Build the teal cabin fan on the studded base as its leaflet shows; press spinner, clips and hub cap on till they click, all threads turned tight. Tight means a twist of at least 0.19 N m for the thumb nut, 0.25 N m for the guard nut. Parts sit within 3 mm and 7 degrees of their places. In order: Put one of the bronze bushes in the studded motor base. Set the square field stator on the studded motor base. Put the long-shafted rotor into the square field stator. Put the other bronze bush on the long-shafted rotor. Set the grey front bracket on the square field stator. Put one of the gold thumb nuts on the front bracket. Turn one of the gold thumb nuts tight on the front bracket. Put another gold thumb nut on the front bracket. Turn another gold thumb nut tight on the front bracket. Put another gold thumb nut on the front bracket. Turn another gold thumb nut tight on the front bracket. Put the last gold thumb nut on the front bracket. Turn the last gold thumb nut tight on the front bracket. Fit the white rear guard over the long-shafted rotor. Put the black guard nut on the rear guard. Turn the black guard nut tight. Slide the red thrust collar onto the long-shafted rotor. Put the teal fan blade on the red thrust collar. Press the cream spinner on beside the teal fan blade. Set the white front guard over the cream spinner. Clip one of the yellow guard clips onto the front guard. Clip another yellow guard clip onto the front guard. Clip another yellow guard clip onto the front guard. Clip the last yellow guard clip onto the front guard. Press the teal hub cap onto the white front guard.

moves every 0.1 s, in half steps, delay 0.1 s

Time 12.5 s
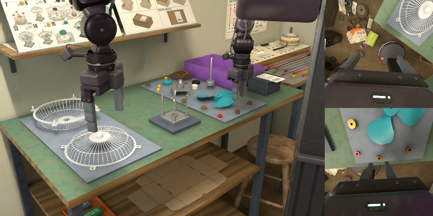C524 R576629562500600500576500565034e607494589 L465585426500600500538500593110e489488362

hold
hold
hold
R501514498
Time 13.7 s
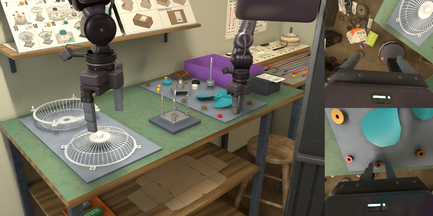C524 R576643561500600500576500565034e599505589 L465586426500600500538500593110e489488362

R501500498499500502466
hold
hold
hold
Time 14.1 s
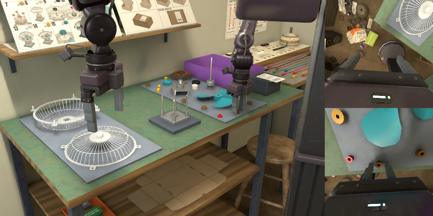C524 R576643561499600500576501565026e599505589 L465586426500600500538500593110e489488362

hold
hold
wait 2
R502486501
R496470499
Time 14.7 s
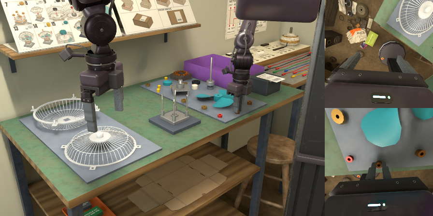C524 R576643561499600500576501565017e599505589 L465586426500600500538500593110e489488362

R476454491
R453444484
R431438478
R420438475
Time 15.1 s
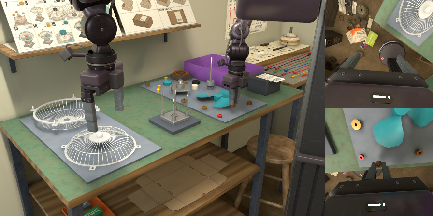C524 R569632559499600500576501565017e602500589 L465585426500600500538500593110e489488362

R414442473
R414444475
R416444475e440504505
R414446473e430508503
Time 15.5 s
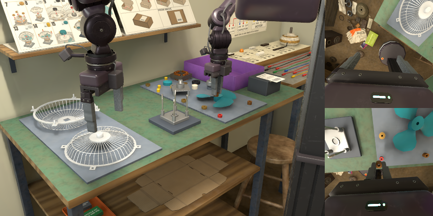C524 R549619554499600500576501565017e597500590 L465586426500600500538500593110e489488362

R412448472e425510499
R412452472
R407456475
R406466473
